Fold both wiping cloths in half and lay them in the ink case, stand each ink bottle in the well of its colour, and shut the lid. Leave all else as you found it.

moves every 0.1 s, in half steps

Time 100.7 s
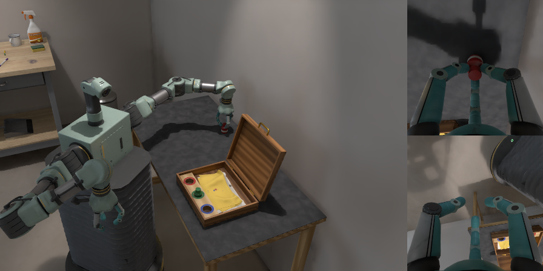C535 R422751473500600500535500594042t500471647i525515647m475515647e363716443 L539792704500600500571500571024t500520646i518489646m483490647e468732706

Lt500498500i496502500m504502500
Lt500501500i501500500m504502500
Lt500498499i498501499m502501499
Lt500494498i494504497m505503497
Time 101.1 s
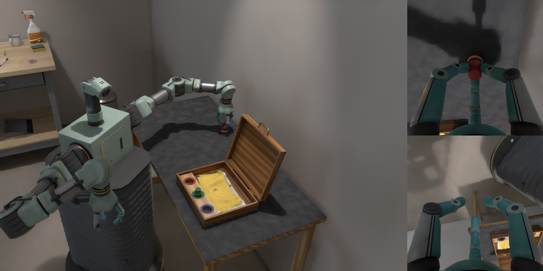C535 R422751473500600500535500594042t500471647i525515647m475515647e363716443 L539792704500600500571500571022t500520647i517490647m485491647e468732706

Lt500494498m504502497
Li495503498
L496488499
L496472499
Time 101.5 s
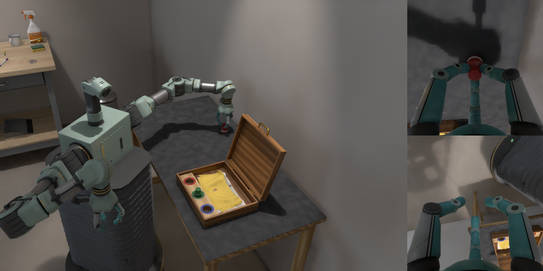C535 R422751473500600500535500594042t500471647i525515647m475515647e363716443 L539791704500600500571500571021t500519646i517490646m485491646e468732706

L498446500
L498420500
L493408484
L483408460i494504497m505504498
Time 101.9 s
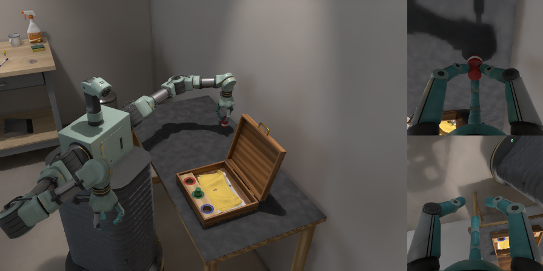C535 R422751474500600500535500594042t500471647i525515647m475515647e363716443 L538779703501600500571500571021t500519646i517490646m485491646e468730705

L472428432t500495498i493505497
L463454412
L460478407t500494498m506504497
L464488416
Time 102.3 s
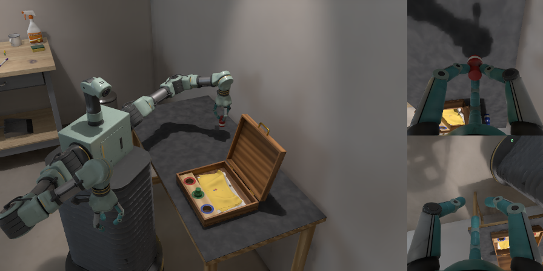C535 R421751473500600500535500594042t500471647i525515647m475515647e363716443 L533771689501600501571499571021t500519647i516490646m485492646e467730706

L470492432
L477494449
L483496469
L491496484
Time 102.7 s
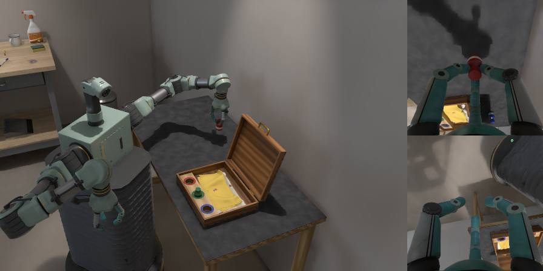C535 R422751473500600500535500594042t500471647i525515647m475515647e363716443 L529771680500600500571499571020t500518647i516490646m485492646e466730707

hold
hold
hold
L491496482
L481496458
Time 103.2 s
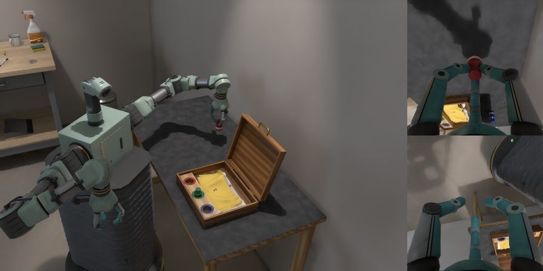C535 R422751473500600500535500594042t500471647i525515647m475515647e363716443 L529771679500600500571500571020t500518647i516490646m485492646e467730707

L470496428
L460494404e514484488
L453494386e521478483
L450494379e526470478
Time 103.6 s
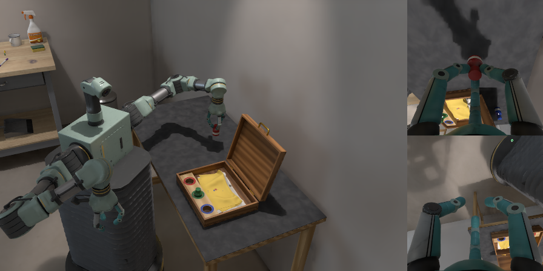C535 R422751473500600500535500594042t500471647i525515647m475515647e363716443 L523771664500600501571499571020t500518647i516490646m485492646e469728705

L449494377
L449494377
L449496377
L451496377
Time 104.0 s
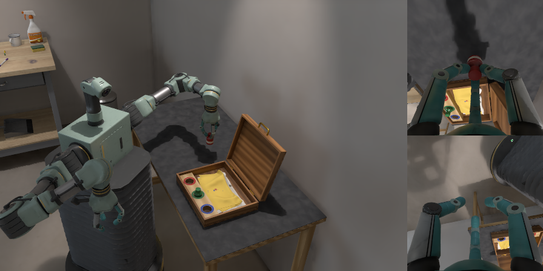C535 R421751473500600500535500594042t500471647i525515647m475515647e363716443 L515770642501600501571499571020t500518647i516490646m485492646e475722699

L451496377
L449496377e560464427
L449496377e562464416
L449494377e561466409
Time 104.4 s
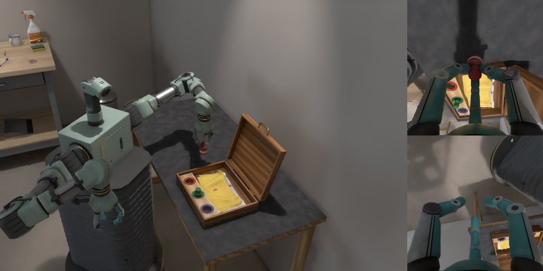C535 R422751473500600500535500594042t500471647i525515647m475515647e363716443 L506770620501600501571499571020t500518647i516490646m485492646e486716687

L451494375t500494497i494506497m506503498e563474399
L451496375e560478391
L451496377e555480384
L452498382e547482383
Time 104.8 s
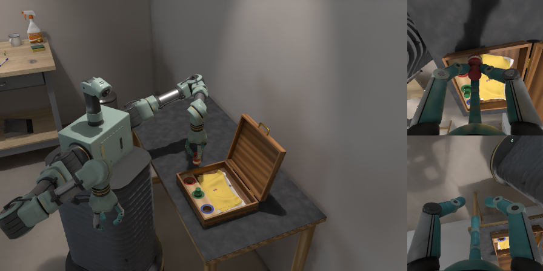C535 R421751473500600500535500594042t500471647i525515647m475515647e363716443 L498770598500600501571499571020t500518646i517491647m486491647e496711668

L456506395
L464518414
L477528449
L490530478
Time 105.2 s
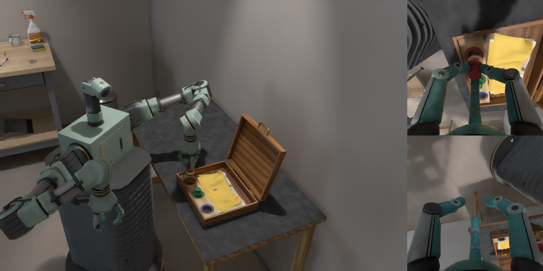C535 R421751473500600500535500594042t500471647i525515647m475515647e363716443 L491773582500600501571499571020t500518646i517491647m486491647e502711651

L496522497
hold
hold
L500498502498502500500
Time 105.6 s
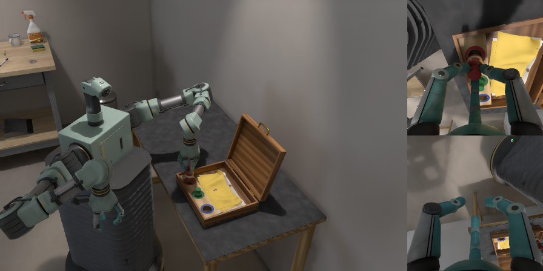C535 R421751473500600500535500594042t500471647i525515647m475515647e363716443 L491776581500600500571500571020t500518646i517491647m486491647e503713650

hold
Li493504497m504504498
hold
hold
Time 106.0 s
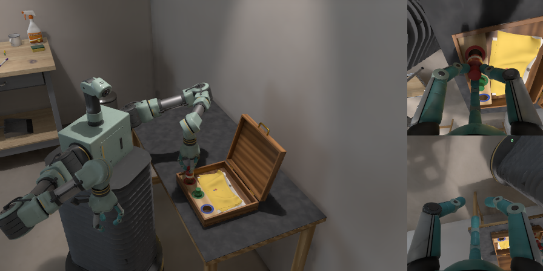C535 R421751473500600500535500594042t500471647i525515647m475515647e363716443 L491776581500600500571500570021t500518646i517490647m485492647e503713651

hold
L499496504
hold
L499498504
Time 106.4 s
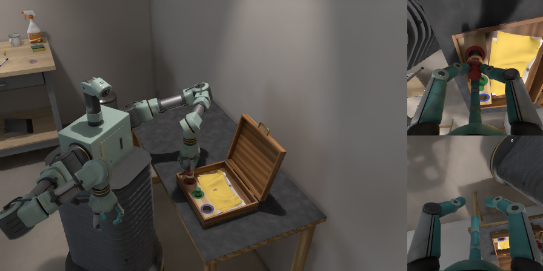C535 R421751473500600500535500594042t500471647i525515647m475515647e363716443 L491776582500600500571500570021t500518646i516490647m485492647e503713651

hold
hold
L499510504
L499524506
L499534506
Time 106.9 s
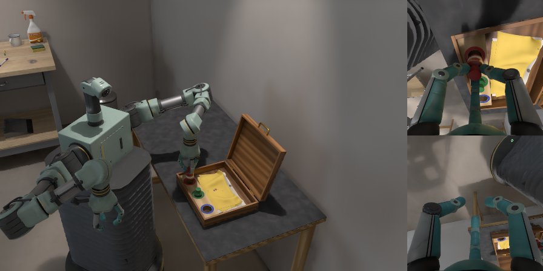C535 R421751473500600500535500594042t500471647i525515647m475515647e363716443 L491778582500600500571500570021t500518646i516490647m485492647e503714651

L499536506i494505497m505504497
L499532504
L498528502
L498526502
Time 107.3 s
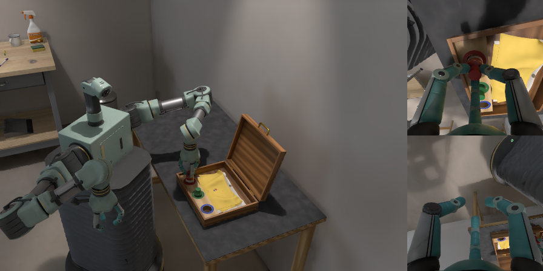C535 R421751473500600500535500594042t500471647i525515647m475515647e363716443 L491784582500600500571500570020t500518646i517490647m485492646e504718651

L498524502
L498524502
L498520502
hold
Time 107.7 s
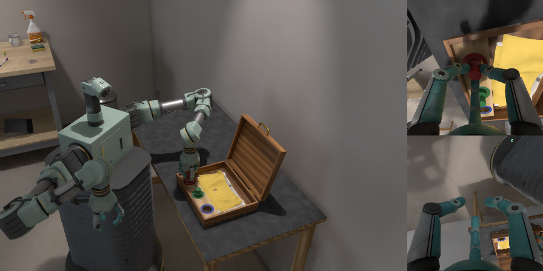C535 R421751473500600500535500594042t500471647i525515647m475515647e363716443 L491789582500600500571500570020t500518646i517490647m485492646e505721651

L500504502
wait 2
Lt500497499i497503499m503502499
Lt500501500i500500501m501500500
Lt500502500i501499500m499499500
L498500502t500503500i502499500m497499500
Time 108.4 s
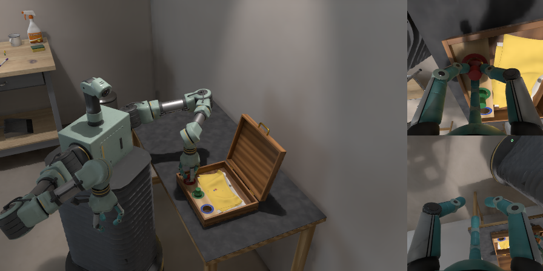C535 R421751473500600500535500594042t500471647i525515647m475515647e363716443 L491789582500600500571500570023t500520647i517490647m485491647e505722651

Lt500503500i503498500m496498500
Lt500507500i507496500m492495500
Lt500507500m492495500
hold
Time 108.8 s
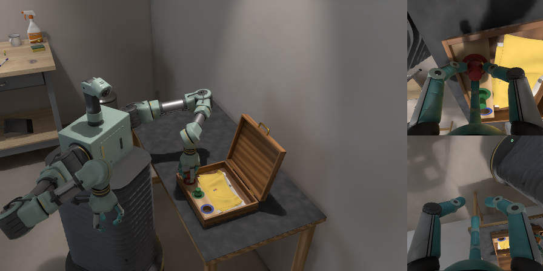C535 R421751473500600500535500594042t500471647i525515647m475515647e363716443 L491790582500600500571500570036t500527647i523486647m478487647e505722651

hold
hold
L500486502
L499466504
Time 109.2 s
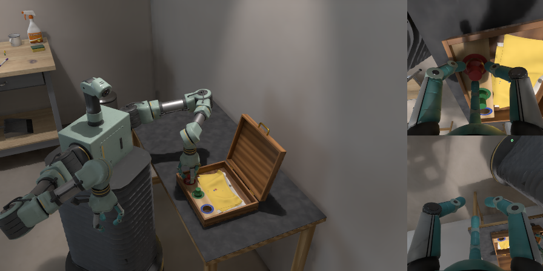C535 R421751473500600500535500594042t500471647i525515647m475515647e363716443 L491789582500600500571500570042t500529647i525485647m475486647e505722651

L499438506500498500500
L500408514
L502396535500494500500e475438538
L504400568500488500500
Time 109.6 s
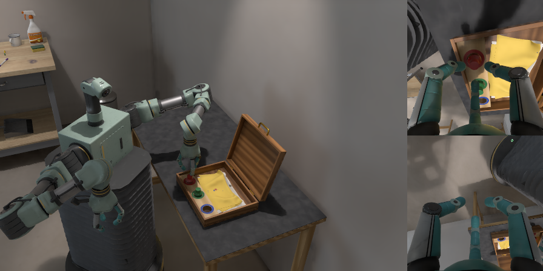C535 R421751473500600500535500594042t500471647i525515647m475515647e363716443 L492776584500600500570500571042t500529647i525485647m475486647e502714654

L507416595500484500500
L508430613500482500500
L509438619502482502500
L509440621502480502500
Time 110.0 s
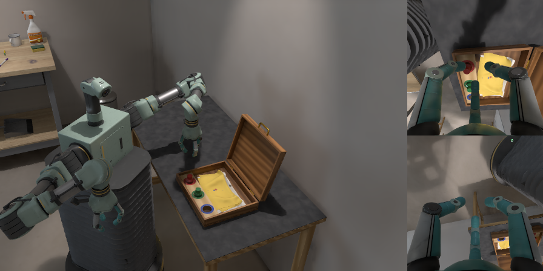C535 R421751473500600500535500594042t500471647i525515647m475515647e363716443 L493762602500600499562500578042t500529647i525485647m475486647e493709673

L508444613502482500500
L508452601502482500500
L508460581502486500500
L506470560502490500500
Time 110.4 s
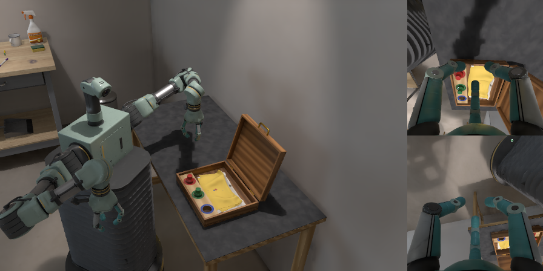C535 R421751473500600500535500594042t500471647i525515647m475515647e363716443 L495754621500600499554501584042t500529647i525485647m475486647e483710688

L503480539502494500500
hold
hold
hold
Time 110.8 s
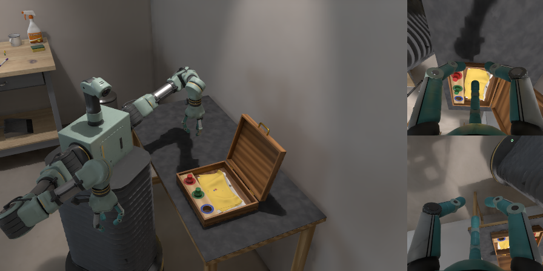C535 R421751473500600500535500594042t500471647i525515647m475515647e363716443 L495751625499600500552500586042t500529647i525485647m475486647e480711691

hold
hold
hold
B500499502
B499496507
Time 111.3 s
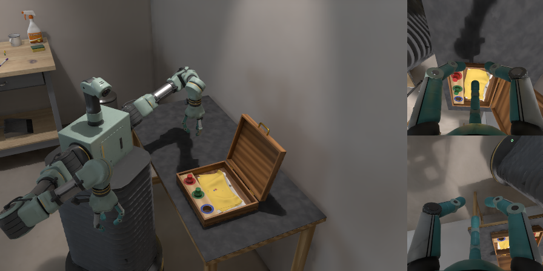C535 R422751473500600500534500594042t500471647i525515647m475515647e363716443 L495751626499600500551500586042t500529647i525485647m475486647e480711691

B498493513
B497490518
B497487523
L496496499 B496483529
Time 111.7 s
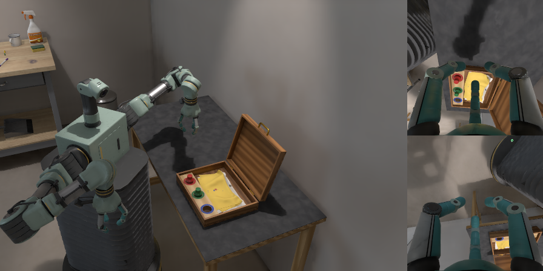C535 R425751472500600500529500596042t500471647i525515647m475515647e368716439 L489751629499600500546500589042t500529647i525485647m475486647e471711693

B495481534
B495479538
B494476543
B494473548
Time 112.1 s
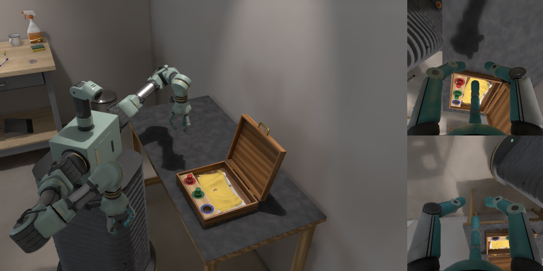C535 R433751470500600500517500599042t500471647i525515647m475515647e379716430 L477751633499600500535500594042t500529647i525485647m475486647e453711695

B493470552
B493468556
B493466561
B492464564
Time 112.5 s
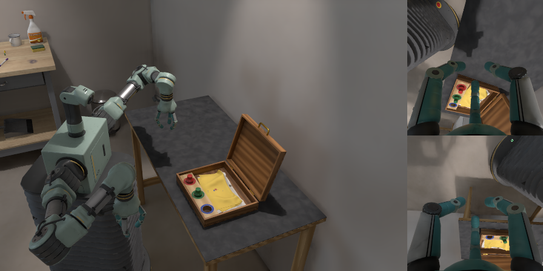C535 R444751468500600500499500600042t500471647i525515647m475515647e397716420 L459751637499600500518500598042t500529647i525485647m475486647e425711693

B492462568
B492460571
B492459574
B491457576
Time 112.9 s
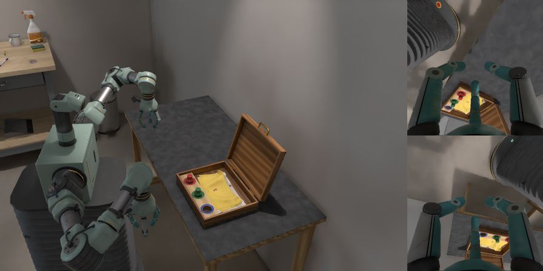C535 R457751469500600500478500597042t500471647i525515647m475515647e422716413 L436751637499600500496500600042t500529647i525485647m475486647e391711685

B491455579
B491454581
B491454582
B490453584
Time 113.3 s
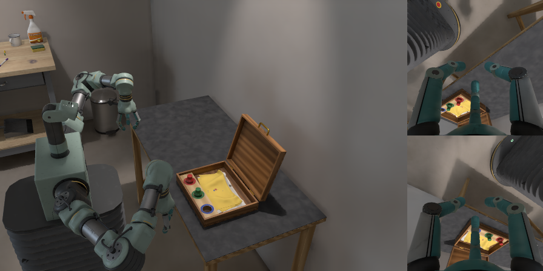C535 R472751474500600500455500589042t500471647i525515647m475515647e451716410 L410751631500600500472500596042t500529647i525485647m475486647e356711667

B490452585
B491451586
B491451586
B491451587
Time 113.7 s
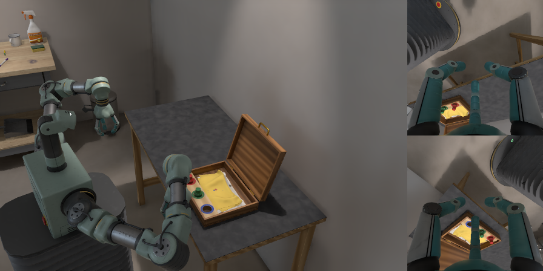C535 R486751482500600500433500574042t500471647i525515647m475515647e482716415 L385751618500600500448500585042t500529647i525485647m475486647e324711639

B490452586
B490452586
B491452585
B491453584
